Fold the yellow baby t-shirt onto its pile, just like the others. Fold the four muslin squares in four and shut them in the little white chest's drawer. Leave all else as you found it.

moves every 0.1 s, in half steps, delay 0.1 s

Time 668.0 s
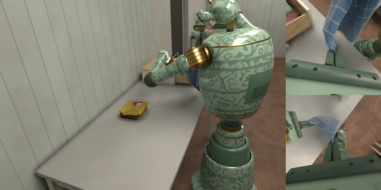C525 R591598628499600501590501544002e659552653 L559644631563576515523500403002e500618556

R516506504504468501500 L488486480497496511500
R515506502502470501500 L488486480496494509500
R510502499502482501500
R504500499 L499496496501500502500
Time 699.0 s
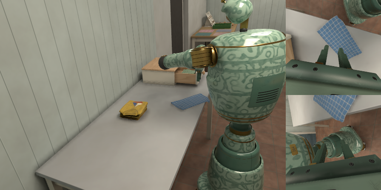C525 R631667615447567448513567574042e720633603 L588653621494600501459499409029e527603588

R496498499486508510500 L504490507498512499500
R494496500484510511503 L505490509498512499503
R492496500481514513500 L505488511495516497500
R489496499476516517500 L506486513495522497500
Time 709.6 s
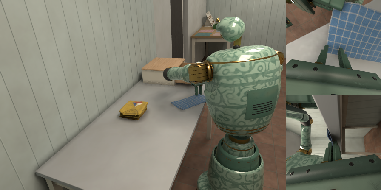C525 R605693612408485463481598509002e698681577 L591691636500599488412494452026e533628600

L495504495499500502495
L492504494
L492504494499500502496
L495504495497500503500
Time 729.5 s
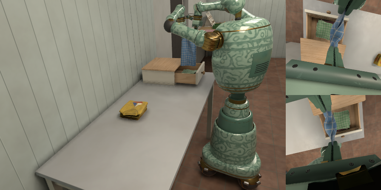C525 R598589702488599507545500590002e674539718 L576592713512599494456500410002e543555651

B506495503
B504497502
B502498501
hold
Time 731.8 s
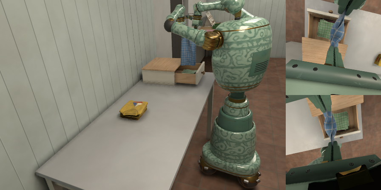C525 R598589704488599506544500590002e674539721 L576592715512599495456500410002e544555652

R495518491 L494512493
R496518493 L495512491
R496520493 L495514491
R498522492 L496516493
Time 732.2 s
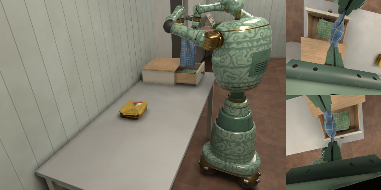C525 R597593702488599507544499590002e673541721 L575595713512599495456501410002e542557651

R496524493 L496518493
R496524493498498501500 L496518493
R496526493 L495518495
R496528495 L496518495
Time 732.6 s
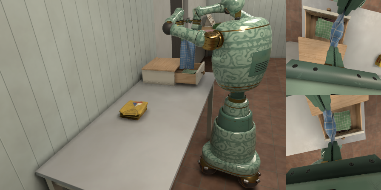C525 R596598701488599506543500590002e671544722 L573599712512599495456500410002e540560650

R496528495 L496520495
R496530495 L497522497
R499530498 L499524498
R502530501 L502526501
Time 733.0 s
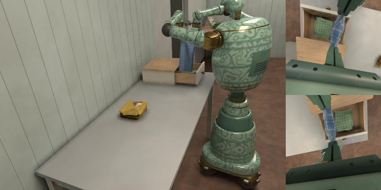C525 R595604700488599506543500590002e670547723 L572604711512599494456500410002e539563649

R504530507 L504528507
R508528512 L508530512
R509524518 L509524518
R513520524 L513520524
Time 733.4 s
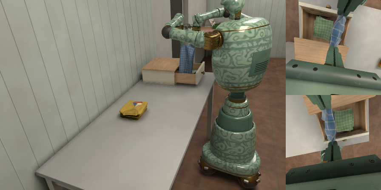C525 R596611702488599506543500590002e671551726 L573610713512599494456500410002e539567651

R514514527 L514514527500500500500
R514512527 L516512527
R514514527 L516512527
R514514527 L514514527
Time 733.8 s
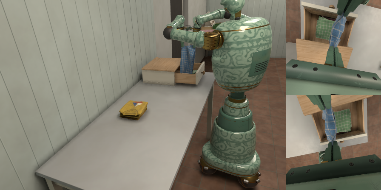C525 R599614708488599506543500590002e674554729 L576613719512599494456500410002e543569657

R514514527 L514514527
R513516525 L513516525
R513516524 L513516524
R513516524 L513516524
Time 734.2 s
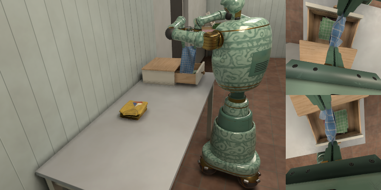C525 R602618713488599506543500590002e678557732 L579617725512599494456500410002e547572661

R512514522 L513514524
R512514522 L512514522
R510514522 L510514520
R510516520 L510514520
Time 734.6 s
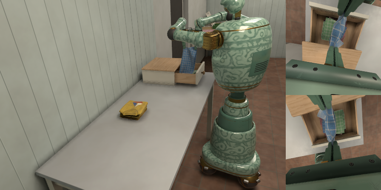C525 R604621718488599506543500590002e681559734 L581620729512599494456500410002e551574665

R509514518 L510512520
R509512516 L511512518
R509512516 L511512516
R509512516502500501500 L508512514
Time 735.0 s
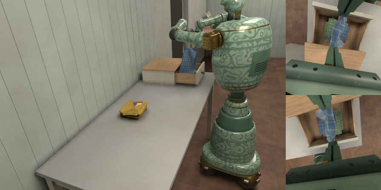C525 R606624723488599506543500590002e683562735 L584623734512599494456500410002e555576669

R508510514 L508510514
R507508511500500500500 L506508513
R504506507 L504504507
hold
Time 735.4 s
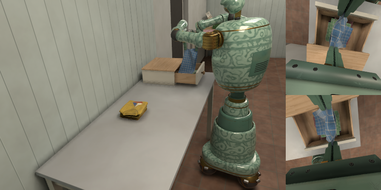C525 R608626726487599506544500590002e685563736 L585625737512599494456500410002e558577671

hold
hold
hold
R503498503 L504504505
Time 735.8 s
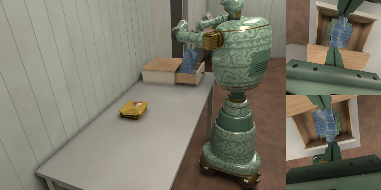C525 R608627726488599506544500590002e685564736 L585625737512599494456500410002e558577671

R505500509 L505510509
R508502512 L506514513499500498500
R508504514 L509514516
R508506514 L507514519
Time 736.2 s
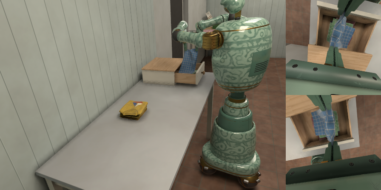C525 R609627728487599506544500590002e687564737 L586628739513599493456500410002e561579673

R509508516 L509516518
R509510518 L509518518
R510512520 L510518520
R510512520 L508518521
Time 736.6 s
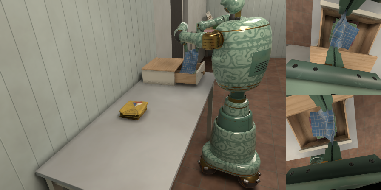C525 R611629732488599506544500590002e689566738 L588632743513599493456500410002e567581676

R507514519 L510518520
R507516517 L509520518
R507518517 L507520517
R506518515 L506518515
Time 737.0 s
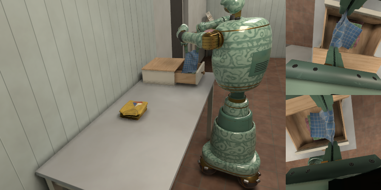C525 R612633736488599506544500590002e691569739 L589637747513599493456500410002e574583679

R505516511 L506518513
R505516509 L505516509
R504514507 L504514507
R503508503 L501508504
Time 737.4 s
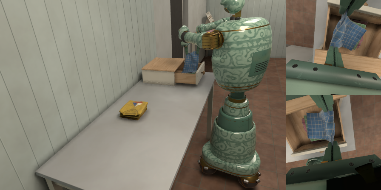C525 R613637738488599506543500590002e692572739 L590640750513599493456500410002e579584681

hold
hold
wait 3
R502504499501502502500 L504504501502502501500
R504510499501504502500 L507510504
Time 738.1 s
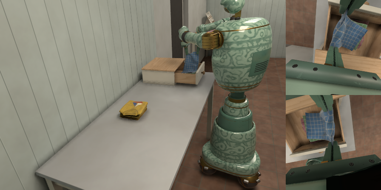C525 R613637739487599506544500590002e692572739 L591641750513599494456500410002e579585681

R504516499501506502500 L507514504503504503500
R504518499501506502500 L507516504503506503500
R504520499502506501500 L505518503503506503500
R501520498502506501500 L504520501503506503500
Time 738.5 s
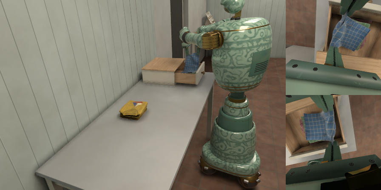C525 R614641739486599507547500588002e693574740 L592644751510599495453501412002e581586681

R500522494504506499500 L504522499504506501500
R497522490503508497500 L501522498504506499500
R494520487505508496500 L499520496505506496500
R494518485505506496500 L498518494505508496500
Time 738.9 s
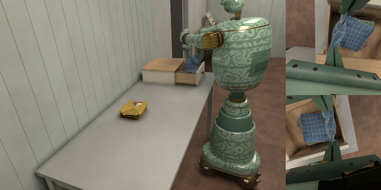C525 R614646737488599511553497585002e690576739 L592649751510599498448503414002e578589680

R491514482505506496500 L495514489505506496500
R488512480505506496500 L492512486507506496500
R485510477507506496500 L489512484507506494500
R485510477507504496500 L489510482505506495500e461506479
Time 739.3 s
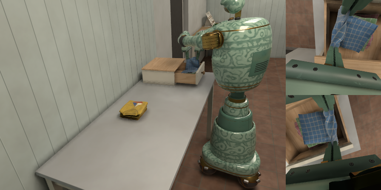C525 R612649734491599515556493583002e684576738 L591652749513599501445508417002e570593676

R486510479505504496500 L489510482505504496500
R488510478505504496500 L491510482506502498500
R487510476505504496500 L491512482506502498500
R487510476505502496500 L491510482508502498500
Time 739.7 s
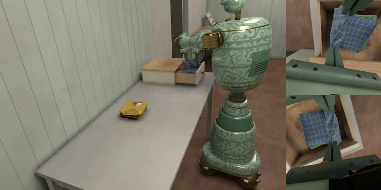C525 R608651729495598519558488581002e678576735 L589654745515599505443512419002e562594672

R488512478505502496500 L491512482508502498500
R488512478506504498500 L491512482506502500500
R488510480506502498500 L491510484506504500500
R491510482504502499500 L491510484506502498500
